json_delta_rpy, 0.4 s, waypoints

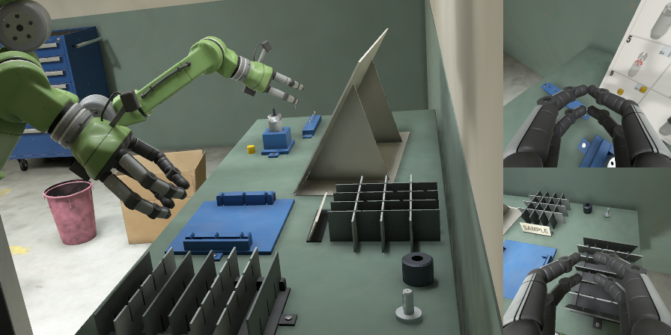R 599 -304 167, 69 16 -71, 23 -97 0, 17, tips 18 -16 146, 18 17 146, -18 17 146, -18 -17 146. L 621 489 125, 70 48 -53, 57 -83 0, 0, tips 18 7 146, 18 -6 146, -18 -8 147, -18 8 147. Base. Camera 947 -1048 469, -28 91 -32, 96 25 -12

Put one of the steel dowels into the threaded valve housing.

{"right": {"position": {"x": 0.2, "y": 0.2, "z": -0.1}, "thumb": {"thumb_x": 0.0, "thumb_y": -0.9, "thumb_z": 0.7}, "index": {"index_x": 0.0, "index_y": 0.2, "index_z": 0.8}, "middle": {"middle_x": 0.0, "middle_y": 0.2, "middle_z": 0.8}, "ring": {"ring_x": 0.0, "ring_y": -0.2, "ring_z": 0.8}}, "left": {"position": {"x": -23.9, "y": -47.5, "z": 25.0}, "rotation": {"roll": 0.0, "pitch": -0.1, "yaw": 17.2}, "thumb": {"thumb_x": 0.0, "thumb_y": -1.8, "thumb_z": -0.4}, "index": {"index_x": 0.0, "index_y": 2.4, "index_z": -1.1}, "middle": {"middle_x": 0.0, "middle_y": 4.3, "middle_z": -1.7}, "ring": {"ring_x": 0.0, "ring_y": -4.4, "ring_z": -1.5}}, "base": {"forward": -0.3, "left": 0.1, "turn_left": 0.0}}
